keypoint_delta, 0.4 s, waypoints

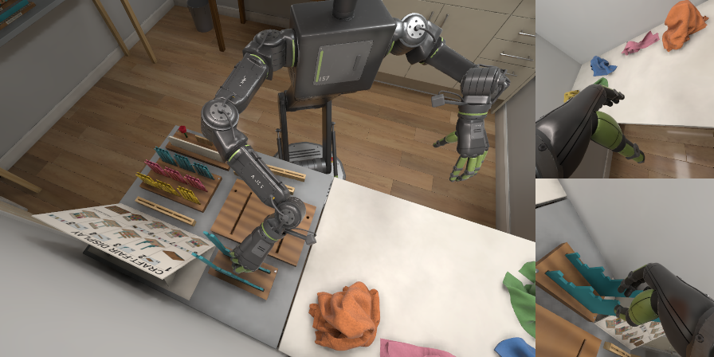R -100 729 135, -55 82 16, -37 -7 -93, 22, tips 15 28 124, 24 66 126, 6 66 126, -10 40 66, -21 39 60. L 504 641 387, 0 100 0, -13 0 99, 96, tips 15 12 123, 21 -106 124, 4 -106 125, -13 -107 122, -28 -104 102. Base. Camera 876, -3 88 47, 100 3 0

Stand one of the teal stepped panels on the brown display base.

R479537506498499496502500505t500500500i500500500m499500500r500500501l500500500 L500500500 B500500500
